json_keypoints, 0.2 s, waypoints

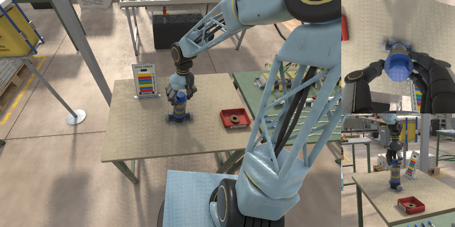R 562 194 202, 0 0 -100, -31 95 0, 67, tips 0 -44 176, 30 35 177, 0 46 178, -30 35 177. Camera 13 208 827, 58 4 -82, 7 -100 0
{"arm": {"points": [562.0, 194.5, 321.8, 575.1, 152.7, 201.9, 548.1, 235.5, 201.7], "thumb": [0.0, -44.3, 175.9], "index": [30.3, 34.7, 177.4], "middle": [0.0, 46.1, 178.0], "ring": [-30.3, 34.8, 177.5]}}

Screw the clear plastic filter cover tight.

{"arm": {"points": [561.0, 196.4, 321.6, 557.6, 160.0, 201.7, 563.3, 232.3, 201.6], "thumb": [0.0, -21.4, 170.8], "index": [30.3, 26.0, 175.6], "middle": [0.0, 31.8, 176.1], "ring": [-30.3, 25.9, 175.8]}}
